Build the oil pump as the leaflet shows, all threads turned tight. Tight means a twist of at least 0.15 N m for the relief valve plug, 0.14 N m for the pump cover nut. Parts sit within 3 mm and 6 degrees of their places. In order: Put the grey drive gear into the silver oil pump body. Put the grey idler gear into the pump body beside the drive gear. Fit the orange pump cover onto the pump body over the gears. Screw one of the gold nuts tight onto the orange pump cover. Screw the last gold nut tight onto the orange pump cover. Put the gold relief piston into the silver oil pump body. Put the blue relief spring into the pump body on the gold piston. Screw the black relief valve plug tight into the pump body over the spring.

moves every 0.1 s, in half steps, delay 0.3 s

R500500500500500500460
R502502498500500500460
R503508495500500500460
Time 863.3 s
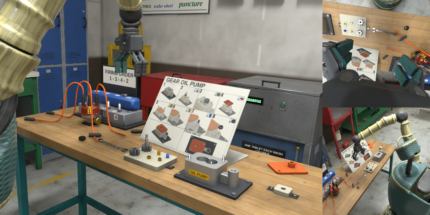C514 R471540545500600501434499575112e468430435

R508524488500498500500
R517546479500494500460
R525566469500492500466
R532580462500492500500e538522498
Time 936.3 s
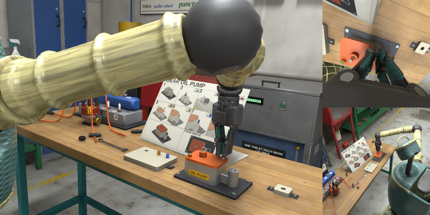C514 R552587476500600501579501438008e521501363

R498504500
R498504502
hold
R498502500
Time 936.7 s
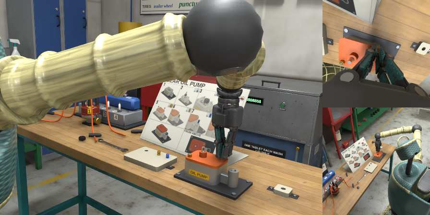C514 R552589476500600501579501438008e521502363

hold
hold
R498502500500512500500
R498502500500528500500
R498502500500558500500e498494502
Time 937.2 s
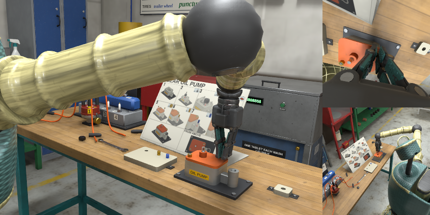C514 R552589476500600501579501438008e521502363

R498502500500588500500e499494504
R498502500500600500500
R498502500500604500500e497486507
R498502500498604500500
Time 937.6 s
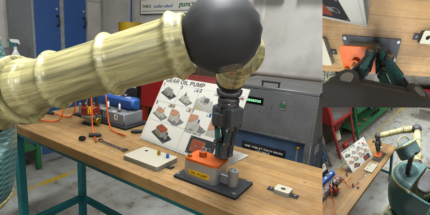C514 R552589476500600501547501412008e521500364

R498502500498602500500e497484509
R498502500500600500500
R498502500500602500500e497486507
R498502500498602500500
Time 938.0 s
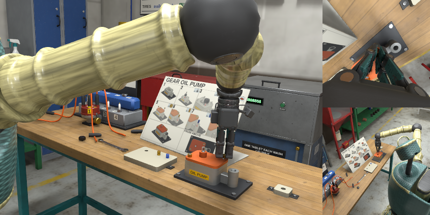C514 R552589476500600501481501402008e520497365

R498502500498602502500
R498502500500602502500e496482511
R498502500500604500500
R498502500500606500500e494478513
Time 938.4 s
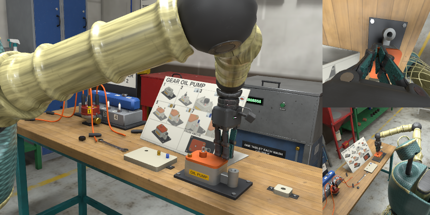C514 R552589476500600501413500450008e519492367

R498502500498606500500
R498502500500606500500e492474515
R498500500500608500500
R498500500500606502500e491470518
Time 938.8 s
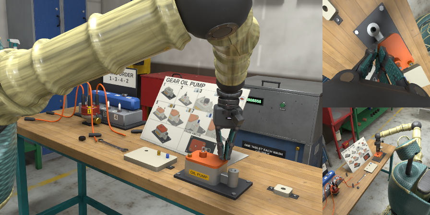C514 R552589477500600501404500526008e517487369

R498500500500606502500e491472520
R498500500500606502500
R498500500500606500500e486464527
R498500500498608500500
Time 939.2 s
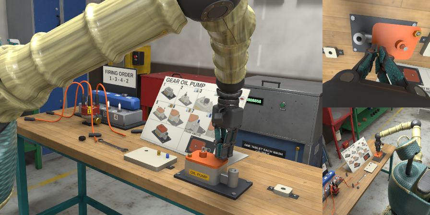C514 R552589477500600502452498588008e515480373

R498500500498608502500e483460533
R498500500500608502500
R498500500500610500500e479454542
R498500502498614500500
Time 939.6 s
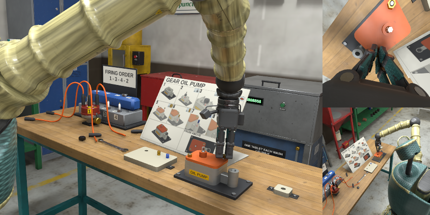C514 R552589477500600502530498595008e512472379

R498500502498616500500e473450557
R498500502498616500500
R498500502500616500500e469450566
R498500502500598500500
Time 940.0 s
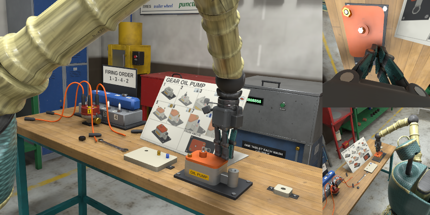C514 R552589477500600502587499550008e508464387

R498500502500572500500
R498500500500556500500
R496500503500550502500e464464573
R498498502500542502500e457460591
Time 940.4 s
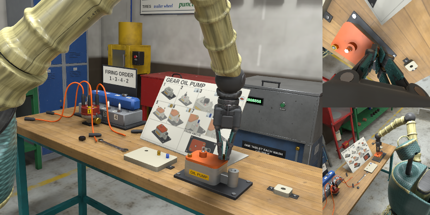C514 R552590477501600501595500470008e500452403

R498498502498532500500e459470582
R498498502498520498500
hold
hold
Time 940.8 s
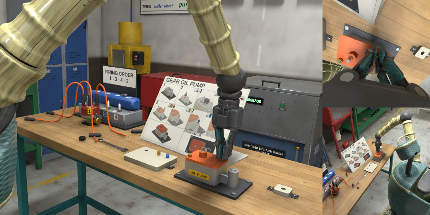C514 R552590477500600502582501443008e494446414

hold
hold
R498498502500500500510
R498498502500500500508
hold
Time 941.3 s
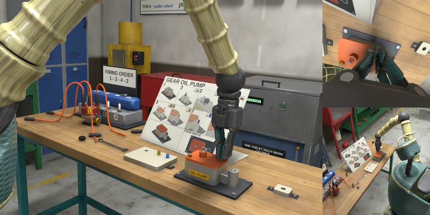C514 R552590477500600501578500438008e491444421

hold
R500498500500496500503e499498504
R498496500500486500500e493494509
R498494500500468500500e496496503
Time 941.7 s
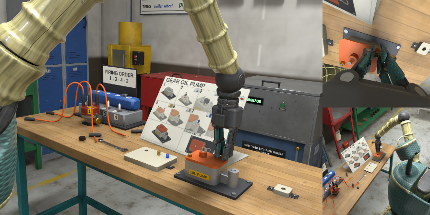C514 R552590477500600501578500438016e491444421

R498496500500434500500
R500498498500406500500e532522436
R502502498500390500500e541532418
R502502500500386500500e542538416
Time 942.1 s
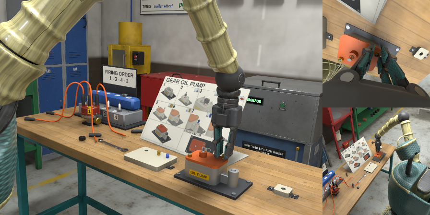C514 R552589477500600501588500453019e490443422

R498500502500384500500
R498498500500382500500e537548421
R498500500500382500500
R500500500502384500500e537554429
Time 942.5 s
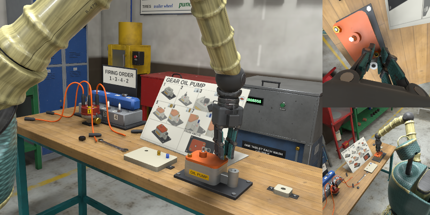C514 R552589477500600501590500543019e500452402

R500500502502384500500e535556433
R498500500500384500500e531556442
R498500500500386500500
R500500500500388500500e521548458
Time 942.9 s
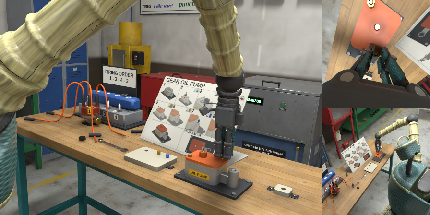C514 R552588477500600502534498594019e506460390

R500500500500390500500
R498500500500392500500e519544466
R498498502500394500500
R498500500500394500500e516540473
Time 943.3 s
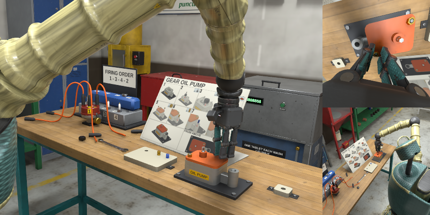C514 R552589477500600501443499582019e512474378

R500500500502394500500
R498500500500394500500e510534478
R498498500500394500500
R498500502500392500500e509530484
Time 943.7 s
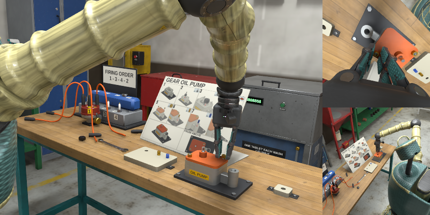C514 R552588476499600501401499516019e516482372

R500500500500394500500
R500500500500394500500e508528485
R498498500502394500500
R498500500502396500500
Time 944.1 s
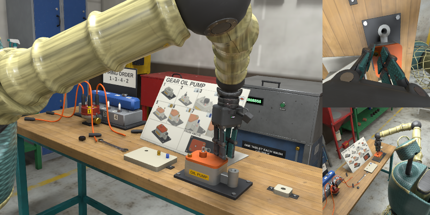C514 R552588477499600501414500448019e517487369

R498500500500396500500e507522491
R498500502500398500500
R500500502500398500500
R498502500500398498500e505520493
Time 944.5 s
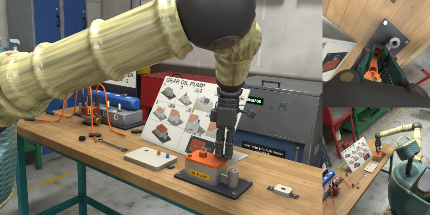C514 R552588476500600501486501401019e519494366

R498502500500396498500
R500502500500412500500
R500502500500444500500
R498500502500472500481e503512495
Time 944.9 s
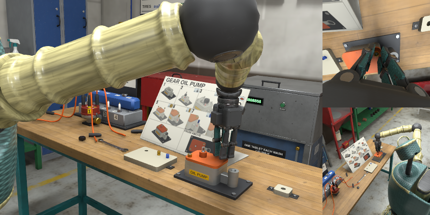C514 R552589476500600501559500419019e520498365

hold
hold
hold
R498500500500506500500
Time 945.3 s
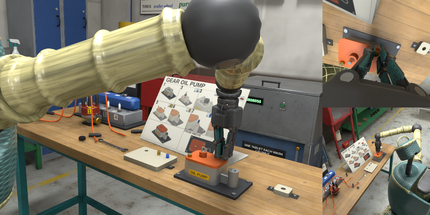C514 R552589476500600501579500438008e521500364

R498500500500516500500
R498500500500542500500
R498500500500576500500
R498500500500596500500e497486505
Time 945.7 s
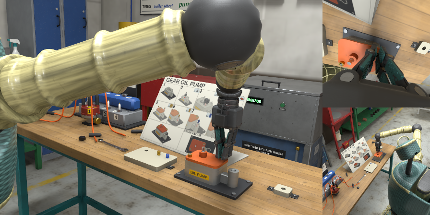C514 R552589476500600501575500434008e521499364

R498500500500602500500
R498500500500602500500
R498500500500602500500e495482507
R498500500500604500500
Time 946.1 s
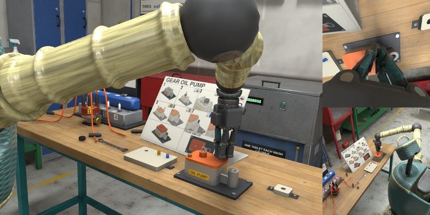C514 R552589476500600501520501402008e520496366

R498500500500604500500e495482507
R498500500500604500500
R498500500500606500500e493478509
R498500500500606500500
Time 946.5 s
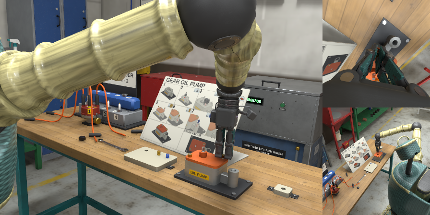C514 R552589476500600501445501416008e519491368

R498500500500608500500e492476512
R498500500500608500500
R498498500500606502500
R498498498500606500500e489466518
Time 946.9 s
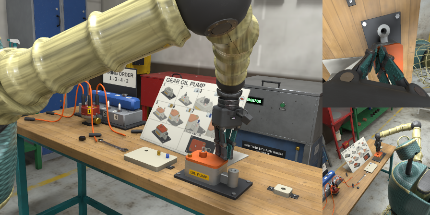C514 R552589476500600501402500481008e517486370

R498498498500606500500
R498498498500606502500e486464525
R498498500498608502500e485462529
R498498500498610500500
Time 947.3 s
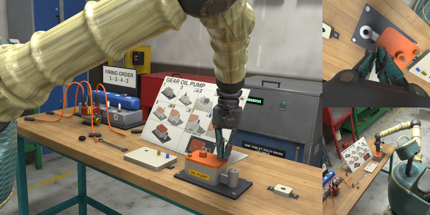C514 R552589477500600502418499557008e514479374

R498498500498610500500e480454538
R498498498498610500500
R498498498500612500500e476452547
R498498498498614502500
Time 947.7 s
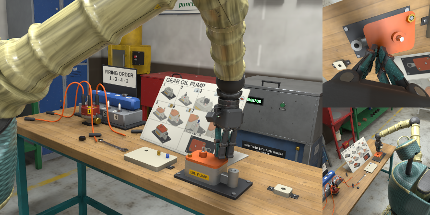C514 R552589477500600502486498599008e511469381

R498500500498614502500e472450562
R498500500498618500500
R498500500498618500500e464450573
R498500500498618500500
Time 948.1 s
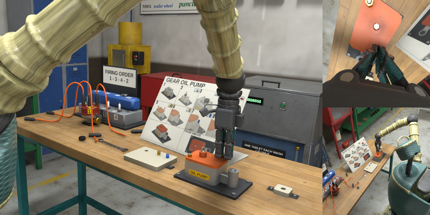C514 R552590477500600502556498583008e506461389

R498500498498616500500e461458580
R498500498498614500500
R498500498498608502500e463468579
R498498500498578500500
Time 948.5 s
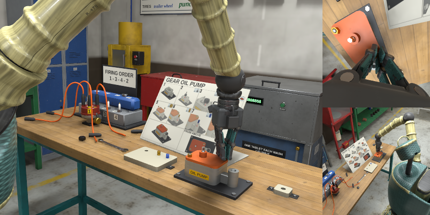C514 R552590477500600502600500498008e497449409

R498498500498540500510
R498498500498518500508e485492531
R498498498500512500500e485492533
R498498500500508500500
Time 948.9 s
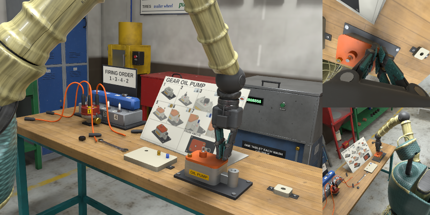C514 R552590477500600501582501443008e491444421

R498500502
hold
hold
hold
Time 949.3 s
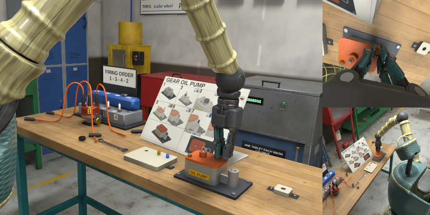C514 R552590477500600501579501438016e489443426

hold
hold
R500496500500490500503e493498507
R500494500500474500500e493496505
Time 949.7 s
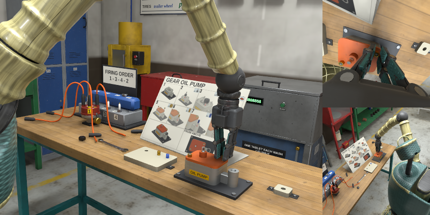C514 R552590477500600501579501438016e489443426

R498494500500442500500
R500498500500410500500e528514440
R502500500500392500500e537524421
R500500500500386500500
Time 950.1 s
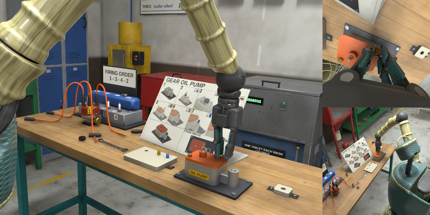C514 R552589477500600501587501450019e488442426

R498500500500384498500e540536416
R498500500502382498500
R500500500500384500500e541548420
R500500500500384500500
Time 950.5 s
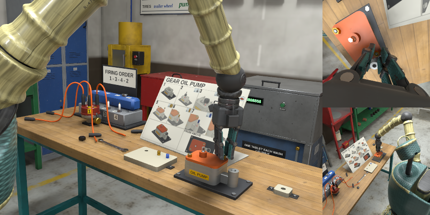C514 R552589477500600501596500529019e495447412

R500500502500384500500e535552431
R498500500500384500500
R498500500500388500500e529554444
R498500502500388500500
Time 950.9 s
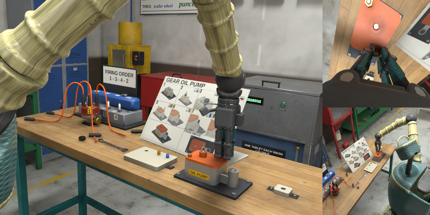C514 R552589477500600501527498596019e505460391

R500500500500388500500e525552455
R498498500500390500500
R498500500500390500500e521546466
R498500502500390500500
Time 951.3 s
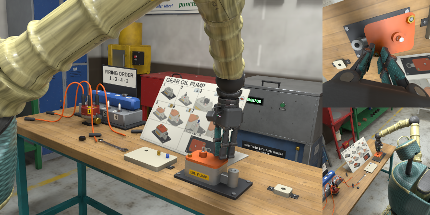C514 R552589477500600501446499584019e511471380

R500500502500394500500e516540475
R498498502500394500500
R498500500500392500500e510534478
R498500500502394500500
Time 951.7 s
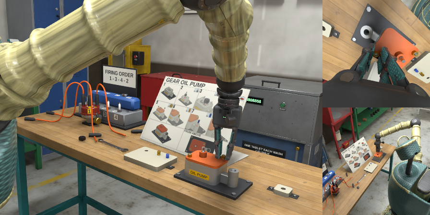C514 R553589477500600501402499518019e515480374

R498500500500394500500e509532482
R500498500500394500500
R498498502500394500500e508526486
R498500502500392500500
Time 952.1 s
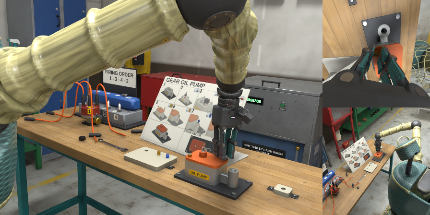C514 R552589476500600501419500442019e517487370

R498500500500394500500e508526488
R500500500502394500500
R500502500502398500500
R498502500500398500500e505520493
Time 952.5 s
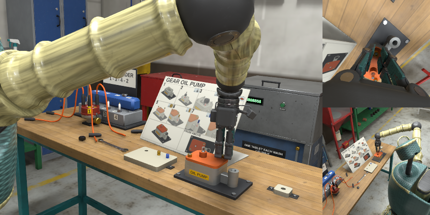C514 R552588477500600501486500401019e519492367

R498502502500396498500
R498502500500414500500e507526491
R498500500500444500500e506528489
R500502500500472500481
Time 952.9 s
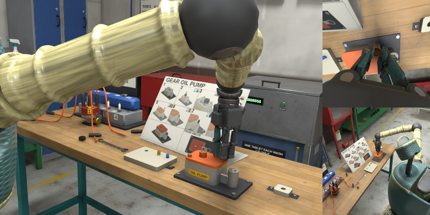C514 R552589476500600501551501414019e520496366

hold
hold
hold
R498498500500506500500
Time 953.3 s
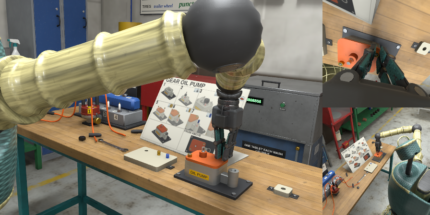C514 R552590476500600501579501438008e521500364

R498498500500516500500
R498498500500542500500
R498498500500576500500e498492502
R498498500500596500500
